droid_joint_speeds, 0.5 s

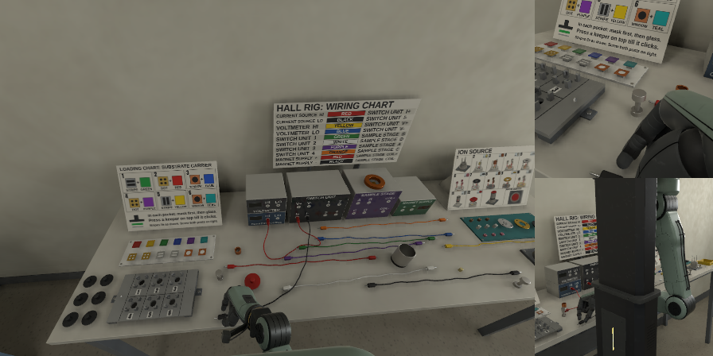R joints -95 -21 125 27 -67 5, -86 328 26, -49 -8 -87, -13 99 -1, 10, tips 19 36 149, 21 77 150, 8 53 90, -13 48 80. Torso joints 704. Base. Head 86 42. Camera 36 83 841, 5 74 -67, 100 -7 0

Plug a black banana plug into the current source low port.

[-0.02, 0.00, -0.05, 0.00, 0.05, -0.01, 0.95, 0.000, 0.008, 0.000, -0.001, -0.007, 0.000, 0.000, 0.000, 0.000, 0.000, 0.000, 0.000, 0.000, 0.000, 0.000, 0.000, 0.00, 0.00]
